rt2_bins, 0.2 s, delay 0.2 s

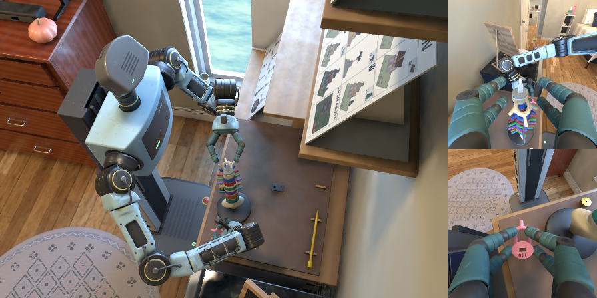R 359 -216 853, -55 18 -81, 30 95 0, 10, tips 18 -15 129, 19 11 128, -19 23 131, -19 -23 131. L 360 -58 1136, 20 -89 -40, -98 -22 0, 50, tips 19 33 131, 19 -33 131, -19 -32 131, -19 32 131. Base. Camera 589 -631 2257, -19 47 -87, 97 24 -8

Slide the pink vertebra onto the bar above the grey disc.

0 129 129 172 129 131 101 234 128 128 128 128 128 128 128 128 128 128 128 128 119 160 112 138 143 128 141 128 128 128 128 128 128 128 128 128 128 128 128 128 128 128
